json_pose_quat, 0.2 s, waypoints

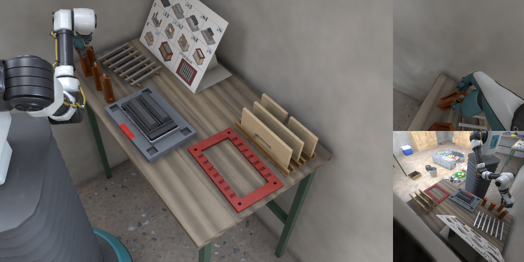R 583 -176 139, 0 0 -100, 91 41 0, 19, tips 15 31 124, 23 66 125, 6 65 125, -9 40 60, -20 39 54. Base. Camera -652 -467 1071, 65 -7 -76, -11 -99 0
{"arm": {"position": [0.583, -0.176, 0.139], "rotation": [0.000, -0.543, -0.840, 0.001], "gripper": 0.019, "thumb": [0.015, 0.031, 0.124], "index": [0.023, 0.066, 0.125], "middle": [0.006, 0.065, 0.125], "ring": [-0.009, 0.040, 0.060], "little": [-0.020, 0.039, 0.054]}, "base": [0.000, 0.000, 0.000]}

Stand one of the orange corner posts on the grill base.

{"arm": {"position": [0.588, -0.218, 0.165], "rotation": [0.001, -0.534, -0.846, 0.000], "gripper": 0.005, "thumb": [0.016, 0.046, 0.120], "index": [0.022, 0.058, 0.123], "middle": [0.006, 0.058, 0.122], "ring": [-0.010, 0.041, 0.058], "little": [-0.020, 0.039, 0.053]}}
